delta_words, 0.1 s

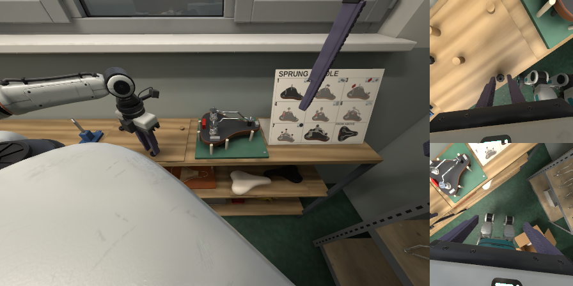R 194 114 152, 0 100 0, 75 0 -67, 128. L -243 418 366, 0 100 0, 89 0 -46, 33. Base. Camera 467, 0 73 69, 100 0 0

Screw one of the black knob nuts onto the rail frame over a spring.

R right 1 down 1 L left 3 down 7 near 1 ccw 1
